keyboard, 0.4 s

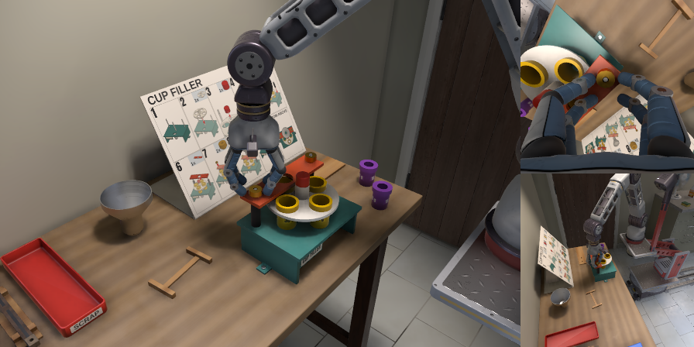R -14 495 723, 0 100 0, -100 0 -1, 31, tips 18 -24 147, 18 23 146, -18 23 146, -18 -23 147. Base. Camera 657, 0 55 84, 100 1 0

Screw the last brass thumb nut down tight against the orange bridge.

> a12 s8 q48 l1
